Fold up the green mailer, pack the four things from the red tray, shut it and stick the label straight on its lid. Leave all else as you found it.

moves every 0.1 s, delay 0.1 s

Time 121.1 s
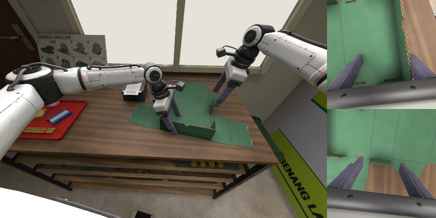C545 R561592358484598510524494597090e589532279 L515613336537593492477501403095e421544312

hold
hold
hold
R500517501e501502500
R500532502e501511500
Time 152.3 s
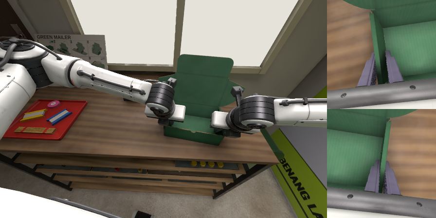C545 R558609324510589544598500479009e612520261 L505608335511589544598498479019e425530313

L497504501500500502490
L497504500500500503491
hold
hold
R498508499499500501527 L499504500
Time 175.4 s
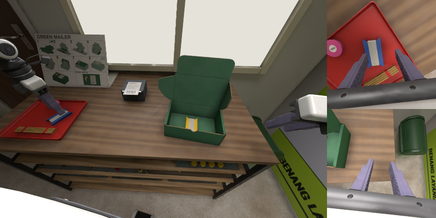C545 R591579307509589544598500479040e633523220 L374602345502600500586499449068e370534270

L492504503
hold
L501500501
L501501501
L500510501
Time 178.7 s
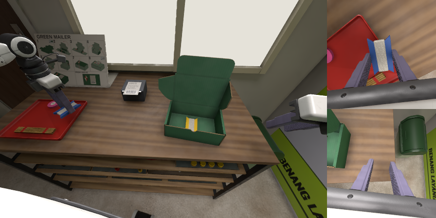C545 R591579307509590544598500479040e633524220 L398597344499600501589501454051e372532274

L564489495499496499500e515490523
L564490495499497499500
L564489495500497499500
L563489494500496499500
R500500500 L563489494500496499500e528488528
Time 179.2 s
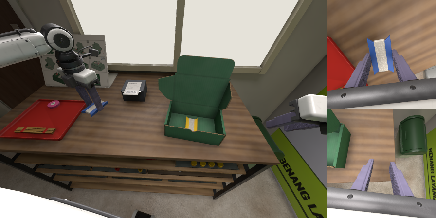C545 R591579307509590544598500479040e633524220 L433591341499600500592501460051e383527288

L563489495500496499500e532487528
L563489495500497499500e537487528
L564490495500497499500e541488527
L564493495500496499500e545489525
L563496495500496499500e547492522
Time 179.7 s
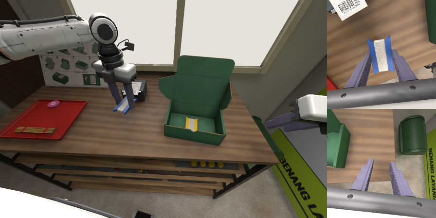C545 R591579307509590544598500479040e633524220 L468585338499600500594501467051e405520304

L563498496500496499500e550493519
L564499495500496499500
L564500495500496499500
L564501496501496499500
L562501497501496499500e558499503
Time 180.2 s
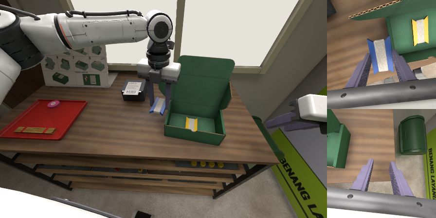C545 R591579307509590544598500479040e633523220 L503584335499600499597500474051e435518312

L559502497501496499500e556499498
L553504497501497499500
L544506498
L525504500
hold
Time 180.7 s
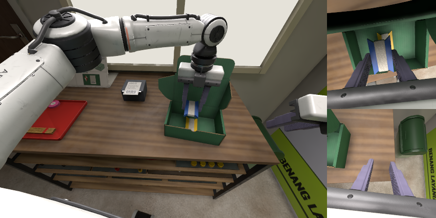C545 R591579307509590544598500479040e633523220 L531586333499600499598500479051e461520309

hold
L499500501
L500503500
L500519500
L500536501500499500500
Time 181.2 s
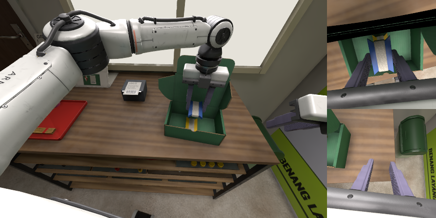C545 R591579307509590544598500479040e633524220 L532588334500600500598500479051e460521310

L500543501e500518503
L500540500
L500531499
L500522500500500500513
L500511501
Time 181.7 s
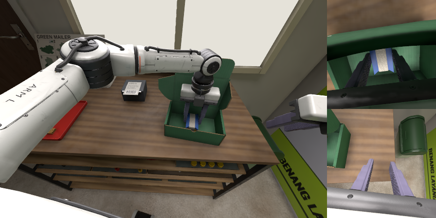C545 R591579307509590544598500479040e633524220 L531608334500600500598500480051e461531311

hold
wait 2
L500500500
hold
hold
L498477498
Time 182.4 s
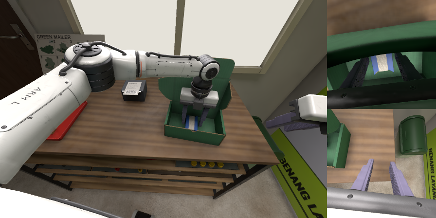C545 R591579307509590544598500479040e633524220 L532610334500600500598500480064e461531311

L496455496500501500477
L489450497e485471499
L478460498500503500500
L463472501502509498500
L450483503503516496500
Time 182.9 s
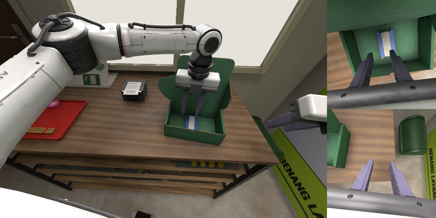C545 R591579307509590544598500479040e633524220 L522588333502600502596499473041e448519312

L441491504503519495500
L435495505503520495500e424501491
L433497504503520496500
L433499502503519496500
L433502500503517496500
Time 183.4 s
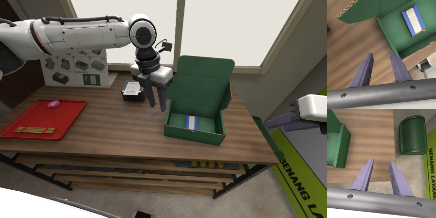C545 R591579307509590544598500479040e633524220 L487585335514599506580493440041e407521305

L432504499503516497500
L433505497502515498500e444514459
L433507495502514498500e450513454
L433508494502513497500e455515450
L432508493502513497500e463515449
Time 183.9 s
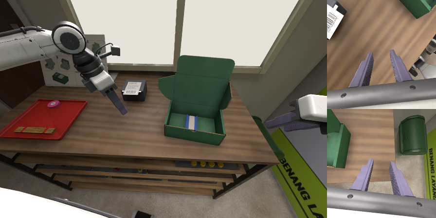C545 R591579307509590544598500479040e633524220 L451588333523597507560492420041e377530281

L432507493502514498500e471512451
L433507494503514498500
L434507494503513498500
L433507493502513498500
L433507494502514497500
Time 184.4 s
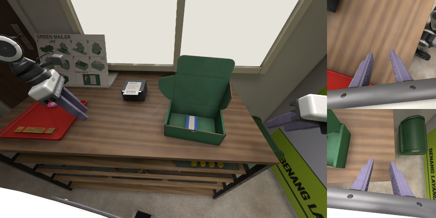C545 R591579307509590544598500479040e633524220 L414591329530595505538493408041e365536256

L433507494503514497500
L433507493503514498500
L434507493503514498500
L435508495503514498500
L437510496503514498500
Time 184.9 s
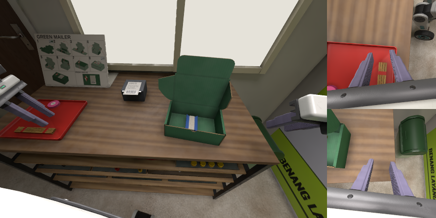C545 R591579307509590544598500479040e633524220 L377595325538593502512497401041e364537250

L447516499502514498500
L460521503502512498500
L478515504502508500500
hold
hold
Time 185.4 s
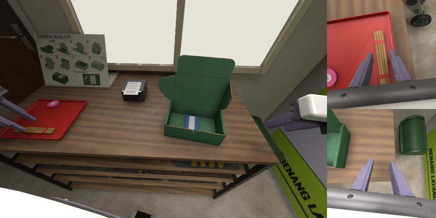C545 R591579307509590544598500479040e633524220 L359602325541591498494500400041e366536260

hold
hold
L500500501
L501506501500499500500
L504516500
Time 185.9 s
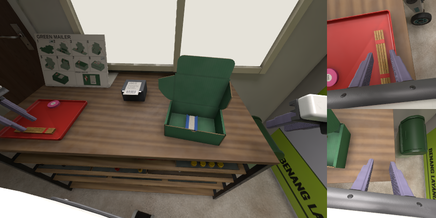C545 R591579307509590544598500479040e633524220 L360603325540591498495500400041e366536259

L505521499500499500500
L503521500500499500500
L500515500
L499507500
hold
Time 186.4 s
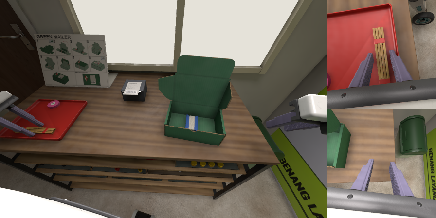C545 R591579307509590544598500479040e633523220 L361612325541591498496500400041e366537260

hold
L501500500500500500460
hold
hold
hold
hold
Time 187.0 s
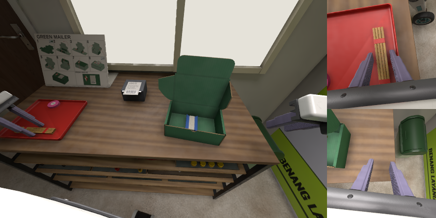C545 R591579307509590544598500479040e633524220 L361612325541591498496500400036e366537259

hold
hold
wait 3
L502481501
L508465502
L526468502
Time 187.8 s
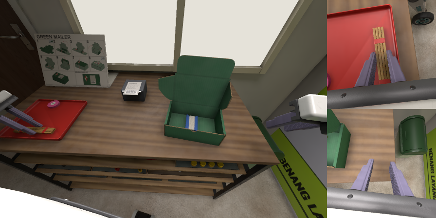C545 R591579307509590544598500479040e633523220 L362606326540591499497500400026e365536258

L546478505500501499500
L560485507500502499500
L566488507499502499500
L568490507499502499500
L569490508500502499500
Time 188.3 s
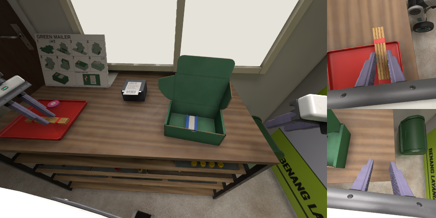C545 R591579307509590544598500479040e633523220 L390596329540592497494500400026e365536256

L569490508500502499500
L569490508500502499500
Re499500500 L569490508500502499500e510493528
L568490507500502499500e514490532
L568489508500502499500e517489534
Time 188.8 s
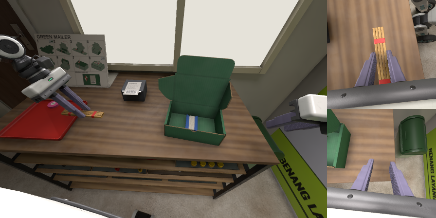C545 R591579307509590543598500479040e633524220 L427590333540592496490500400026e370533269

L568491507500502499500
L568490508
L568491506500502499500
L568492502500502499500
L568493498500502499500e536489534
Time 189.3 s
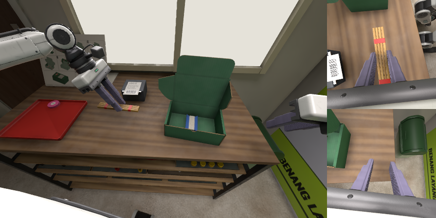C545 R591579307509590544598500479040e633524220 L464585337540592494487499401026e385528291

L567496493500502499500e537488530
L567498489501502499500e540490528
L567498487501502499500e543494526
L567498487500502499500e548493524
L566499488500502499500e552493521
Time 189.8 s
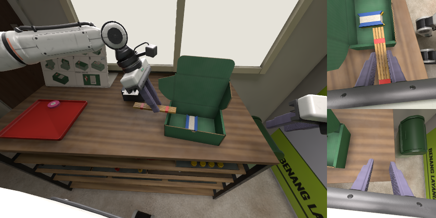C545 R591579307509590543598500479040e633524220 L501584331539592493483500401026e409523307

L564500489501502499500e553495517
L557503492e549499512
L547506496500501499500e543502508
L527504499
L509501501
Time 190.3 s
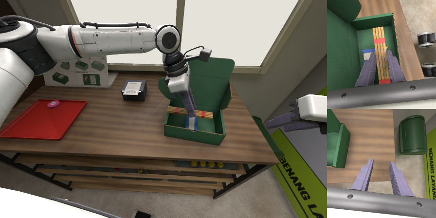C545 R591579307509590543598500479040e633524220 L532585327539592491479499402026e433522313

hold
hold
hold
hold
L499517500
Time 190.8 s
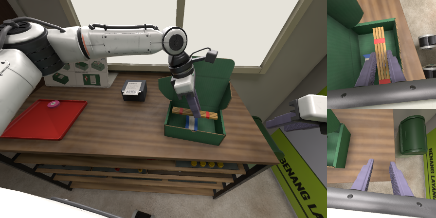C545 R591579307509590544598500479040e633524220 L532585327540591491480500402026e433522313

L500534500
L500539500
L500535500e502515502
L500527500e502509501
L500519500501500500513
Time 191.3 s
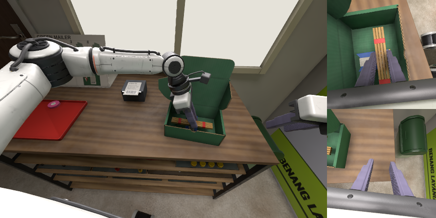C545 R591579307509590544598500479040e633524220 L532604327540591491480499402026e434531314

L500509500
hold
L499500500
hold
hold
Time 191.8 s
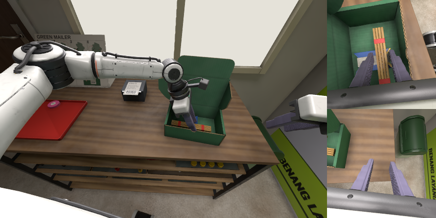C545 R591579307509590544598500479040e633524220 L532606327540591492480500402039e434532314

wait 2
L498477498
L494456496500499500531
L483455499500495500500
L469467503499490500500e469480492
L452480508499484500500e452484486
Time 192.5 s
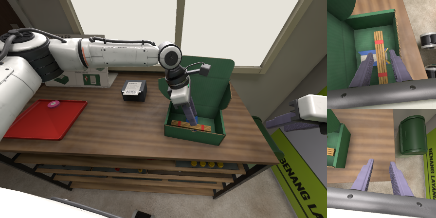C545 R591579307509590544598500479040e633524220 L527590327540591494485500401062e424523311

L440491512500479500500e442491480
L434496514500477500500e441497475
L432497514499476500500e443500470
L431499515499477501500e448503467
L431501516499478501500
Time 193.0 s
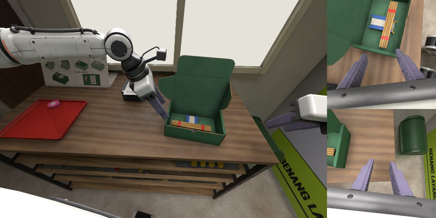C545 R591579307509590544598500479040e633524220 L493585333540591511526500403070e393521297

L432503517499480501500
L432505518500483501500
L432506519500484501500
L431507519500484501500
L432507519500484501500
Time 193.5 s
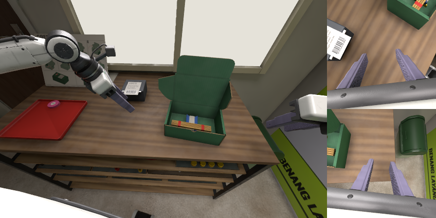C545 R591579307509590544598500479040e633524220 L456587342534591524557500418070e374529277

L432507518500484501500
L432506519500484501500
L432506519500484501500
L432507518500484501500
L432507518500484501500
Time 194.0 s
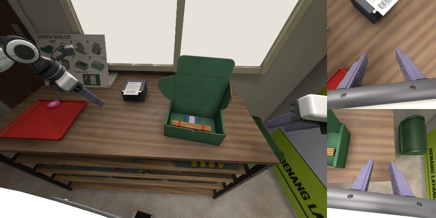C545 R591579307509590544598500479040e633524220 L418590353525591532579500439070e367535263

L432506518500484500500
L432506519500484500500
L432507518500484501500
L433506518500484501500
L434507518500484501500
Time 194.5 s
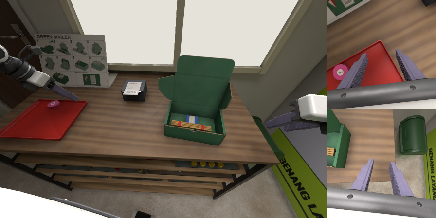C545 R591579307509590544598500479040e633524220 L381594362515591538594499465070e367535262

Re499500500 L437509518501484501500e506494516
L445516515501484501500
L456518511501485501500
L476515506500490502500
L493505503
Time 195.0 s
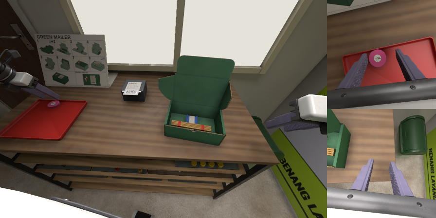C545 R591579307509590544598500479040e633524220 L352602369504592540600499493070e370534270

hold
hold
hold
hold
L500511501
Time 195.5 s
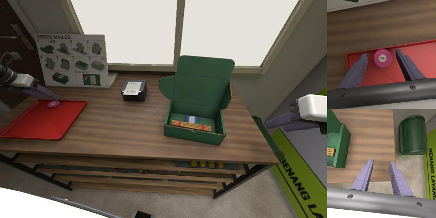C545 R591579307509590544598500479040e633524220 L351602369502591540600500494070e370534270

L501521501
L501523501
L501518501
L500510500
hold
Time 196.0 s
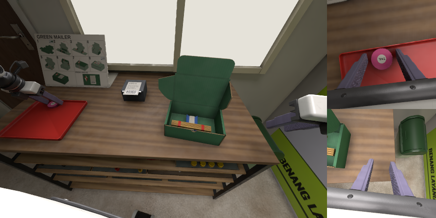C545 R591579307509590544598500479040e633524220 L352612370502591540600500494070e371536271

hold
L500499500500500499460
L500500500500500499460
L500500500500500500460
hold
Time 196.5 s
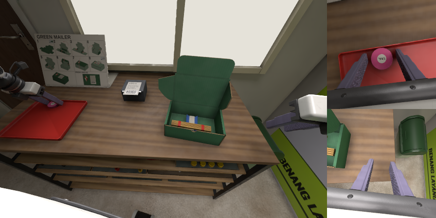C545 R591579307509590544598500479040e633524220 L352612370503591540600500494070e371536272

hold
hold
L499500500500500500460
L500500500500500500490
L500500500500500500490
